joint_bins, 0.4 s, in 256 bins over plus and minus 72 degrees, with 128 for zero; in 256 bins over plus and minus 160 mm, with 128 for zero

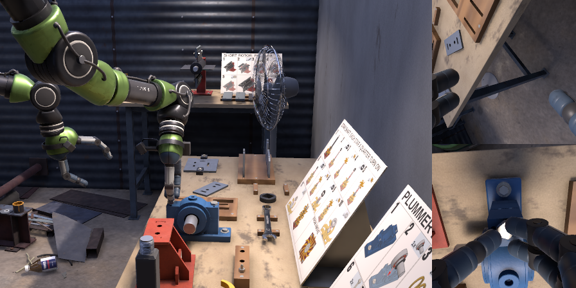R joints -40 27 48 -21 -108 -35, 461 56 917, -1 2 -100, 28 96 2, 4, tips 0 -11 145, 12 10 146, -12 10 147. L joints 3 -42 116 1 -68 10, 282 245 938, 70 14 -70, -68 -19 -71, 80, tips 0 50 145, 12 -48 146, -12 -48 146. Torso joints 839. Base. Camera 288 -1049 1350, 24 93 -27, 97 -25 0

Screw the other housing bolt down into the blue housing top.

125 109 157 109 173 52 8 128 128 128 128 128 128 128 128 128 128 128 128 128 128 128 162 128 128 128 128 128 128 128 128 128 128 128 128 128
